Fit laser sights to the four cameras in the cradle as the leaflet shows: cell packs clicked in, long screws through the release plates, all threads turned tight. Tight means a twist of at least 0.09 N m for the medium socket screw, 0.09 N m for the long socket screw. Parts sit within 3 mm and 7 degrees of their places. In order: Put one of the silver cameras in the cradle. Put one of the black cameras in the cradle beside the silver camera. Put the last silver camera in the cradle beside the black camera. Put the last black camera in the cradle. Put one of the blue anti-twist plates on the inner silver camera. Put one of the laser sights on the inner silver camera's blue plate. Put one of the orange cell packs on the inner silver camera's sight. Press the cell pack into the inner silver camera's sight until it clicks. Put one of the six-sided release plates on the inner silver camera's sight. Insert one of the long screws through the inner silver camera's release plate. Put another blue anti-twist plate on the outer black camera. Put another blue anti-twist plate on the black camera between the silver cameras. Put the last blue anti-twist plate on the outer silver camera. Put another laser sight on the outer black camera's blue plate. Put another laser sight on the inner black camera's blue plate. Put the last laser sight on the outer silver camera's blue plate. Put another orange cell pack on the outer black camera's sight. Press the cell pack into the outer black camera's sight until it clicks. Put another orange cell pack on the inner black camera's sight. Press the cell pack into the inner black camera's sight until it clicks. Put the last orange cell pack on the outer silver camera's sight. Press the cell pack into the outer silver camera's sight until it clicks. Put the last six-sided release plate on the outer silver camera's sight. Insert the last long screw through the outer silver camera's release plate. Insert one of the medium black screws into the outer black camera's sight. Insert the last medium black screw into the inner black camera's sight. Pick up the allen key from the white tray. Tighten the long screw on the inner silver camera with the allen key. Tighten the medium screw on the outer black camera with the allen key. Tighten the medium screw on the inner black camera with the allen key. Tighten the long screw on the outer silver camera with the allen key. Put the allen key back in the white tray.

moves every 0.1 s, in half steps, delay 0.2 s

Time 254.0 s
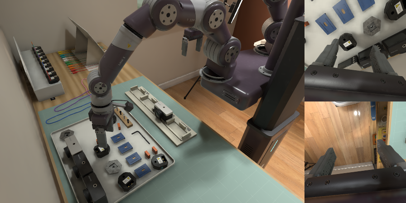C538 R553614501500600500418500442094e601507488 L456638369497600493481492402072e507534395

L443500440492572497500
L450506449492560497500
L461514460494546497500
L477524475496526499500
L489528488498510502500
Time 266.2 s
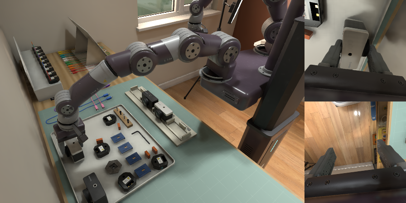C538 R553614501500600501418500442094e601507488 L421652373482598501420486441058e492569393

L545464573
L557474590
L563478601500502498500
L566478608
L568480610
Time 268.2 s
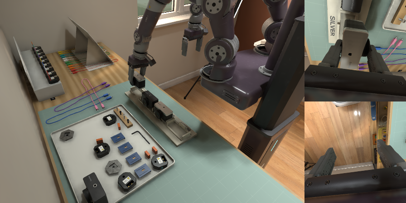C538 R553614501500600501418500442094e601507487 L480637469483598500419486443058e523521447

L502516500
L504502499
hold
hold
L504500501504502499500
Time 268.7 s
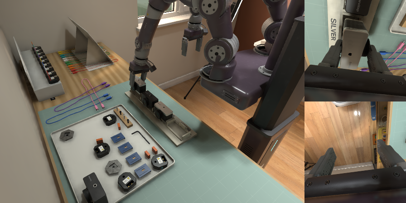C538 R553614501500600501418500442094e601507487 L480644470482598501419486443058e520527451

L504504501507502495500
L504508499
L502508498
L502510500
L504512501
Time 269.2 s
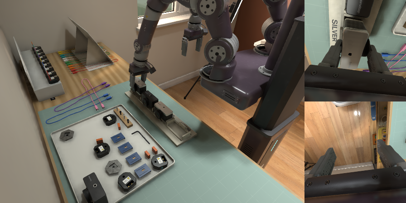C538 R553614501500600501418500442094e601507487 L481646470485599504419490443058e518528450

L504518501
L504522499
L502514498
L502504500
L504500499
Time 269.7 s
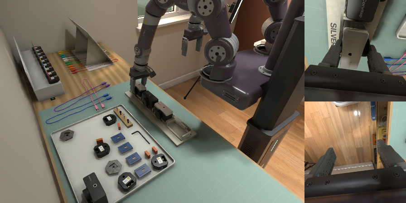C538 R553614501500600500418500442094e601507487 L481652470485599504418490443058e516532452

L504500499
L502500500
L502498500
hold
hold
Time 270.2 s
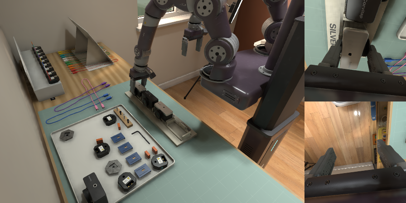C538 R553614501500600501418500442094e601507487 L481653471485599504418490443058e515533452

L502498498500500500512
hold
hold
L502498500
L502484500
L502460500
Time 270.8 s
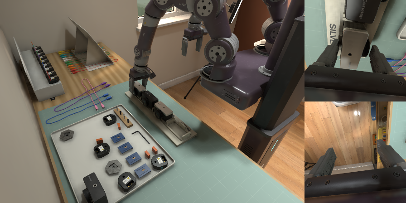C538 R553614501500600501418500442094e601507487 L481653470485599504418490443070e515533452

L502450500
L504452499
L504466499
hold
hold
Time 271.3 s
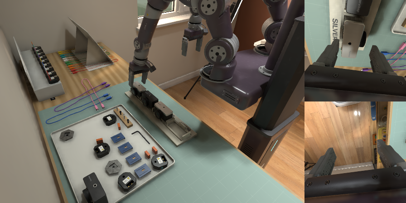C538 R553614501500600500418500442094e601507487 L481644471485599504418490443070e519526450

hold
L502498500
L502496500 B496500500
B483499500
B468498500
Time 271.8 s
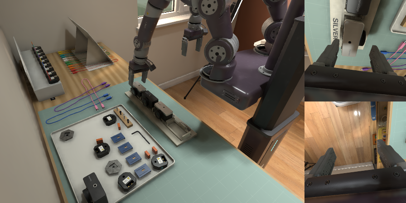C538 R553614501500600500418500442094e601507488 L481642470485599504418490443070e519525449

B456498500
B452498500
B456498500
B467498500
B483499500
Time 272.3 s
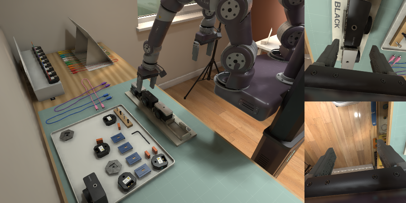C538 R566613484500600501418500442094e613506473 L494641453485599504419490443070e531525435

hold
hold
hold
hold
hold
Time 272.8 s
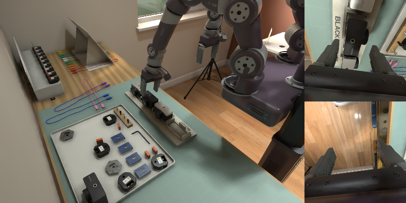C538 R569614481500600500418500442094e618507466 L497642450485599503418490443070e536525428

hold
hold
hold
hold
L501478492
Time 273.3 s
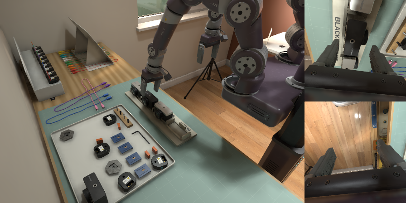C538 R569614480500600501418500442094e618507466 L497642449485599504418490443070e536525428

L498462482
L491472462
L480488441
L469498413498500500500
L462500392
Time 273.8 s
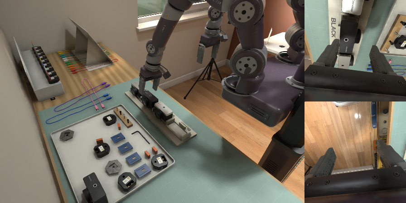C538 R570614480500600500418500442094e618507466 L495637443485599504418490443070e537522424

L460498380498498500500
L458498377496498499500
L458500375496498499500
L458500377496498499500
L458500377
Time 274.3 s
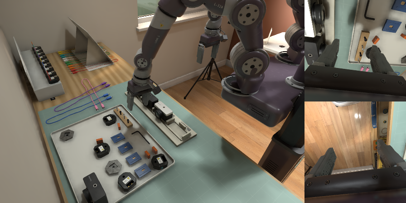C538 R569614480500600500418500442094e618507466 L484637413486599503419490443070e530522408

L458500377496500499500
L458498375
L458500375496498499500
L458500375
L458500377
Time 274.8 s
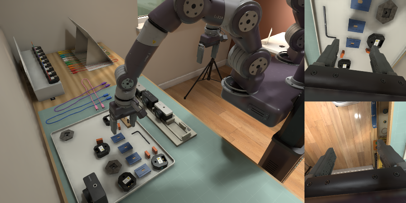C538 R569614480500600500418500442094e618507466 L471637380487599502419491442070e524527389

L458500377496498499500
L458500377
L462500390
L467500403496500501500
L472506422
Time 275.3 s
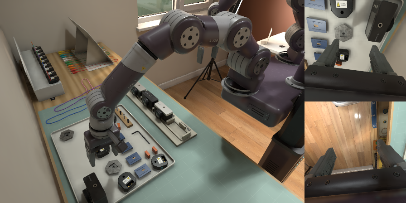C538 R569614480500600500418500442094e618507466 L459638347489599501419491442070e518540371

L480514441
L486524466
L490528485
L495518495
hold
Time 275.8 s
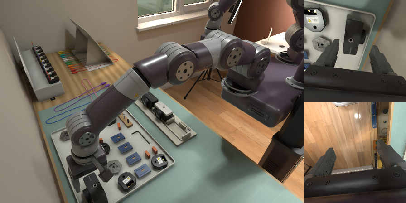C538 R569613480500600501418500442094e618507466 L452642330489599500419491442070e515557362

hold
L504498501
hold
hold
L502516502498498500500
L503532504498498498500
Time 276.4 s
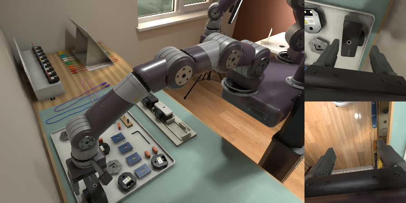C538 R569614480500600501418500442094e618507466 L452644330488599499419490442070e514560361

L503536504
L502534500
L502530500
L502524500
hold
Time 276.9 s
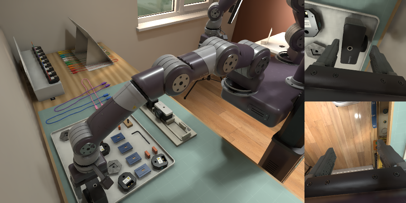C538 R569614480500600501418500442094e618507466 L452652330490599498420491441070e513566361

L502502500500500502460
L504498501500500502460
L504498501500500500460
L504498501500500500490
L502498500500500500490
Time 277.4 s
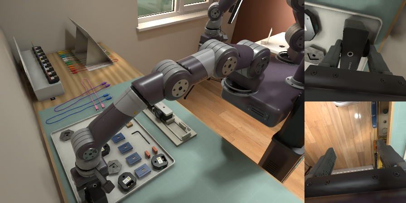C538 R569614480500600501418500442094e618507466 L451655330489599498420490441058e513569361

L502498500500500500490
L504494501
L504476503
L507456505
L520446517
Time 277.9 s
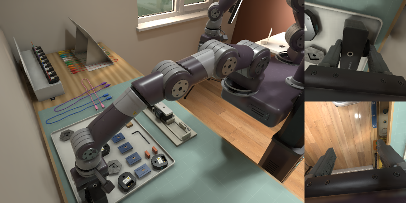C538 R569614480500600501418500442094e618507466 L452655330489599498420490441058e513569361

L536448533
L552462547
L565476559
L575482571
L584482580
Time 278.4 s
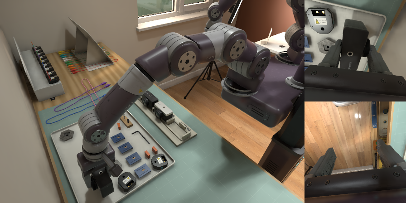C538 R569614480500600501418500442094e618507466 L459645337488599498420489441058e517549365

L588482582500502498500
L590482583
L590482583
L590482583
L588482582
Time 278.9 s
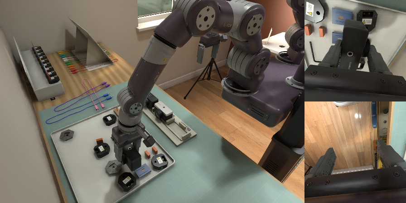C538 R569614480500600501418500442094e618507466 L481641358488599497419489442058e528529376

L586482582
L588482582502502498500
L586482580
L582484578
L579486573
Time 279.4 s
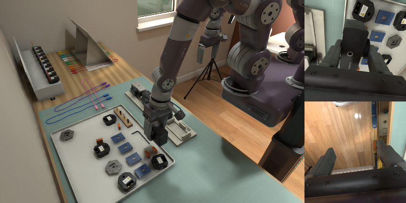C538 R569614480500600501418500442094e618507466 L505637380488599497419489442058e541516389

L566492561
L556500552
L541522540
L529542528
L516542514
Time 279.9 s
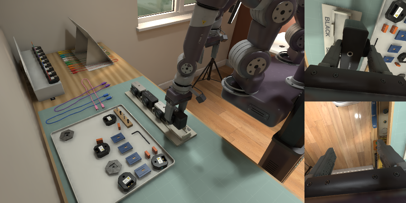C538 R569614480500600501418500442094e618507466 L524635398489599498419489442058e554512399

L505530505
L502514500
L502502500
hold
hold
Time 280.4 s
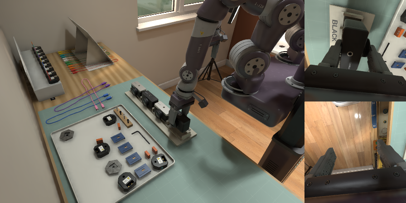C538 R569614480500600501418500442094e618507466 L528644401489599498419490443058e555520401

L504502501502502500500
L506508501
L506512501
L504514501
L504520501
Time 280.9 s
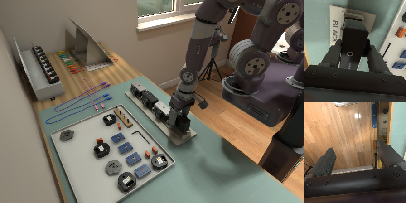C538 R569614480500600501418500442094e618507466 L528645401489599499418491443058e553521401

L502522500
L502516500
L502512500
L502506500
L504502501
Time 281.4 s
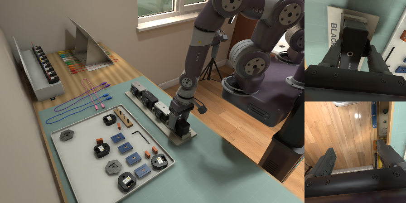C538 R569614480500600501418500442094e618507466 L528651401489599499418491443058e553527401

L504500501
hold
hold
L502498500
L502500500500500500511
hold
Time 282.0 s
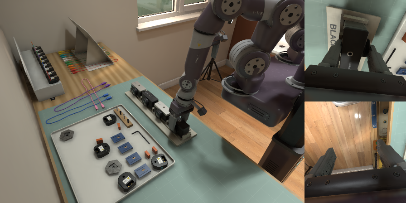C538 R569614480500600501418500442094e618507466 L528653401489599499418490443058e553529401

hold
hold
L502494500
L502476500
L502458498
L497444496
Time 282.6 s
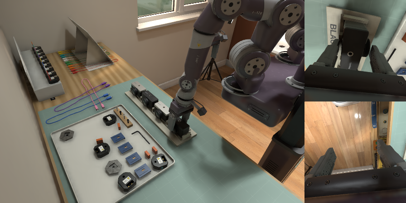C538 R569614480500600501418500442094e618507466 L528653401489599499418491443069e553529401

L489442490
L473460476498500498500
L455484462499500496500
L440504450499500494500
L429516442499500494495
